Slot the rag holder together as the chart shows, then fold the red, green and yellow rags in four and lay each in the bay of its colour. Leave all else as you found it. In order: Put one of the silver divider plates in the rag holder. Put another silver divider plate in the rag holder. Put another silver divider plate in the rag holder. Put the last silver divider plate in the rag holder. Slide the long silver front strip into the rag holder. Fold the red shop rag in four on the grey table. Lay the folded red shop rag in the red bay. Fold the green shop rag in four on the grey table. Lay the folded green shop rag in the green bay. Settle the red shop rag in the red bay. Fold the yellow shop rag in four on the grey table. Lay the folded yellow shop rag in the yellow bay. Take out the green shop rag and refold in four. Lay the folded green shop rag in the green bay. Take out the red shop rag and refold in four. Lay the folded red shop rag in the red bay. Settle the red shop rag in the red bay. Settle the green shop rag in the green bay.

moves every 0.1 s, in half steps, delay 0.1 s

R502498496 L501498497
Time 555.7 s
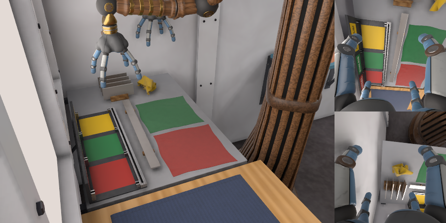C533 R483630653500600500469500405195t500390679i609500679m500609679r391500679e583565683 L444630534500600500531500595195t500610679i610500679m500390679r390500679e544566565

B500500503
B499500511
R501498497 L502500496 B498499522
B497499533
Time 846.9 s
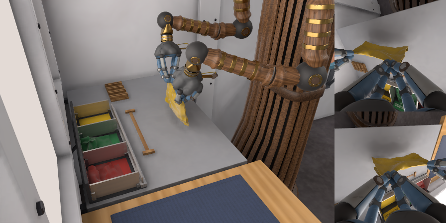C533 R503656571506589456449465422000t500493682i512501684m499507681r485503681e599611624 L516655520484590541582535455000t500509681i510500684m498493681r485497681e629613483

R513498491502510499500 L491498494494510502500
R520498486502520499500 L483498492489520502500
R525498480502528499500 L478500489487528502500
R530500477503532498500 L473500485485530503500
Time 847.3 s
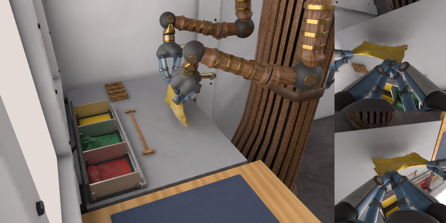C533 R506656568502590457440466427000t500493682i512501684m499507680r485503681e605609626 L513655519488592538576533445000t500508681i510500684m498493681r485497681e622613488

R531498474502534496500t500513494i480499490m501487493r515497492 L472498483485532503500
R532498473502534496500t500514493i478499489m501485492r517497491 L470496484485532503500
R534498475503532498500t500516492i476499487m501483490r518497490 L470498484484532501500
R532500476503532498500t500517491i474499486m501481489r520496489 L473500485482532502500
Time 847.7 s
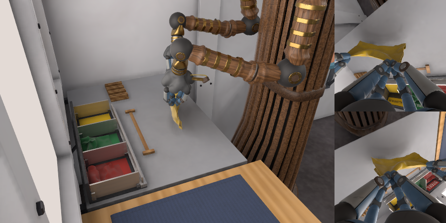C533 R512656563494591460423470444000t500493682i512501684m499507681r485504681e614606628 L507656515494595530560528425000t500508681i510500684m498493681r485497681e611613496

R531500474501534497500t500518490i472499484m501480487r522496487 L473498485483532504500
R530500472501532494500t500519490i471498484m501479487r523496487 L474500491483532507500
R527500472501532494500 L476502497483532507500
R522502473500532493500 L479502505483530507500
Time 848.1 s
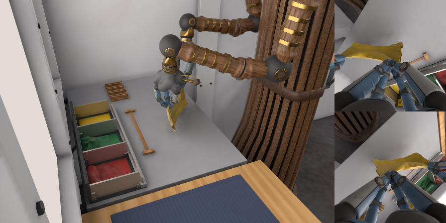C533 R518656557487592464410474465000t500493682i511501684m499507681r485503681e621604628 L501656512498598520538519410000t500508681i510500684m498493681r485497681e603612502

R522504473498530489500m501478487r523497486 L480502509484530509500
R520504472497530488500 L481504511485532510500
R519504470498530487500 L482504512485532513500
R519504470499530488500 L485504513485530513500
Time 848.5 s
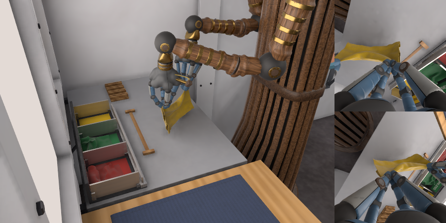C533 R522657551486593466403481488000t500493682i511501684m499507681r485503681e623603624 L496657513495599509514510402000t500508681i510500684m498493681r485497681e601612504

R521504471498530489500 L485506513485530510500
R521504471498530489500 L485506513485532510500
R520504472498530489500 L483504514486532512500
R517504472497530488500 L483504514486530512500
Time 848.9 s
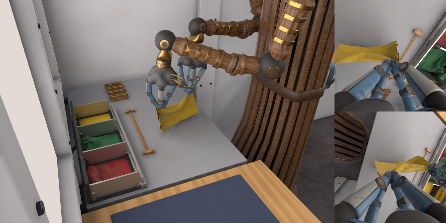C533 R526658545487594468401490511000t500493682i511501684m499507681r485503681e625603620 L492659516489599500490499401000t500508681i510500684m498493681r485497681e601612505

R519506470498530487500e495502486 L483504514485530510500
R520506472499530488500e489504498 L483506514485530510500
R517508479498528489500e488506508 L482510517488530511500
R501528512493518490500e501500509 L480530535491522508500
